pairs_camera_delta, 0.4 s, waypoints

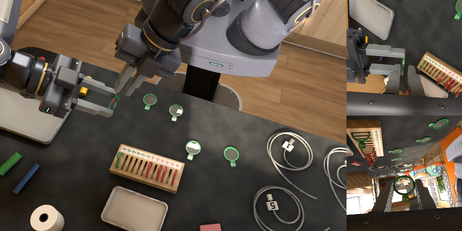R -135 -28 605, 83 31 47, 7 -89 45, 37. L -97 -57 582, -55 58 60, 83 31 46, 12. Camera 659, 7 -53 -84

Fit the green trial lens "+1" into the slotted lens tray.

R: position x=+1 y=+0 z=+0 grip=-8 | L: position x=-2 y=+2 z=+2 rotation rx=-0.3 ry=-0.5 rz=+0.3
